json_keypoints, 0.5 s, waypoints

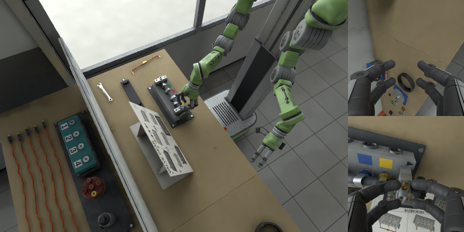R 590 45 127, 33 8 -94, -24 97 0, 16, tips 18 -15 129, 18 17 131, -18 17 131, -18 -17 131. L 467 503 199, 60 30 -75, -75 -11 -65, 40, tips 18 28 147, 18 -28 147, -18 -27 147, -18 28 146. Base. Camera 961 501 1119, -25 -38 -89, -86 50 3
{"right": {"points": [550.2, 35.4, 240.1, 594.5, 27.7, 127.4, 585.9, 62.3, 127.3], "thumb": [18.2, -14.8, 129.1], "index": [18.4, 16.9, 130.8], "middle": [-18.4, 16.8, 130.5], "ring": [-18.4, -16.9, 130.5]}, "left": {"points": [395.8, 467.2, 288.7, 444.8, 499.3, 179.8, 489.7, 506.1, 218.3], "thumb": [18.4, 27.9, 146.7], "index": [18.4, -27.6, 147.0], "middle": [-18.4, -27.4, 146.6], "ring": [-18.4, 27.8, 146.4]}, "base": [0.0, 0.0, 0.000]}

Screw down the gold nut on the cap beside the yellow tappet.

{"right": {"points": [573.2, 26.9, 240.6, 617.6, 18.4, 127.9, 608.6, 54.8, 127.8], "thumb": [18.2, -16.8, 130.9], "index": [18.4, 17.3, 130.8], "middle": [-18.4, 17.0, 130.4], "ring": [-18.4, -16.8, 130.5]}, "left": {"points": [396.8, 466.7, 288.5, 445.6, 498.9, 179.6, 490.7, 505.6, 218.1], "thumb": [18.4, 28.0, 146.7], "index": [18.4, -27.7, 146.9], "middle": [-18.4, -27.0, 146.5], "ring": [-18.4, 27.9, 146.3]}, "base": [0.2, 0.0, 0.000]}
